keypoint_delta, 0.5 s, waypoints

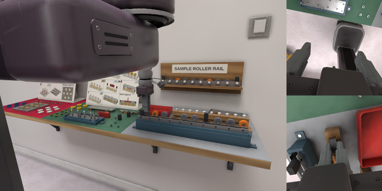R 6 259 772, 0 100 0, 41 0 91, 12. L -306 16 715, 0 100 0, 91 0 -41, 94. Base. Camera 326, -1 24 97, 100 4 0

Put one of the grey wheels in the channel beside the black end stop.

R502465490504500509494501487 L500500500500500500500500500 B500500500
